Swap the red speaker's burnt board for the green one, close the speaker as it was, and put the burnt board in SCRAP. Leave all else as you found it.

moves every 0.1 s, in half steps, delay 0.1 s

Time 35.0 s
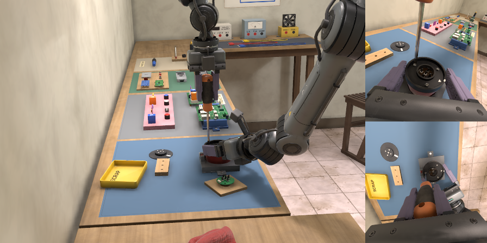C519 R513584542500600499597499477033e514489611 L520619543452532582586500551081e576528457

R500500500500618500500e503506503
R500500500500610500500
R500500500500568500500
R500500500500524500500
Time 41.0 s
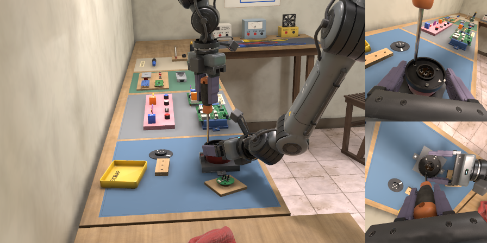C519 R513585542500600499581499442033e513488611 L520619543452532582586500551081e576528457

R502506499500380500500
R502506499500380500500
R502506499500380500500
R503506501497380499500
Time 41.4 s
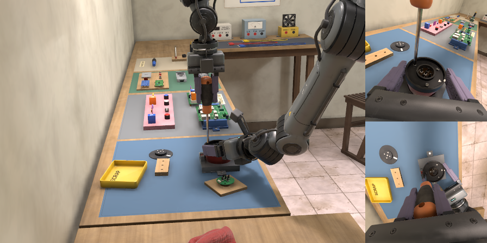C519 R512585542502600500593498537033e511481607 L520619543452532582586500551081e576528457

R504506500498380501500
R504506500500380500500e494460472
R504506499500378500500
R503506501500378500500
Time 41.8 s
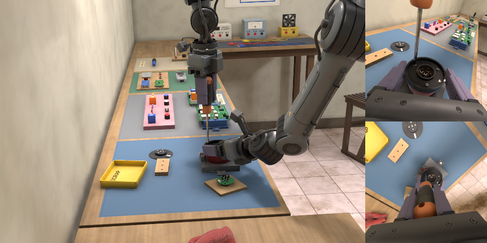C519 R512585542502600501540499592033e510472601 L520619543452532582586500551081e576528457

R504506500500380500500
R503506501500380500500e501486480
R503506503500380500500e501498491
R503506503499380498500e501506502
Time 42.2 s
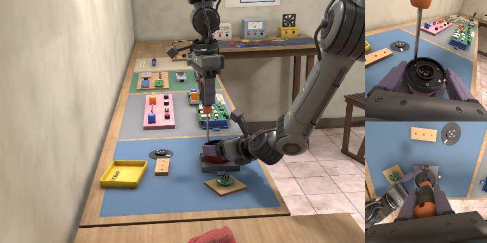C519 R513585542501600501454499589033e509468597 L520619543452532582586500551081e576528457

R503506503500380500500e501506502
R503506501500380500500e501496491
R501506502502378499500e501494491
R501506502502378499500e501500497
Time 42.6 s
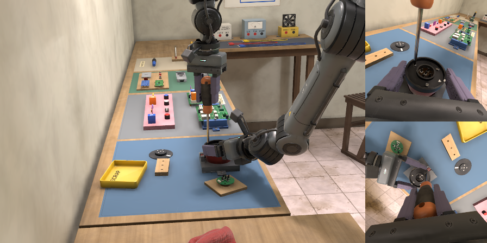C519 R513585542500600502402499519033e510467596 L520619543452532582586500551081e576528457

R501506504500380500500
R501506504500380500500e500492496
R501506504500388500500
R501506502500430500500
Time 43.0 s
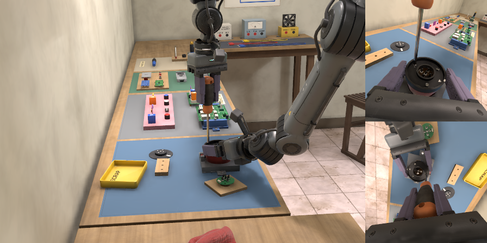C519 R513585542499600500422499437033e509464595 L520619543452532582586500551081e576528457

R501506502500474500500
hold
hold
R501498502e498510511
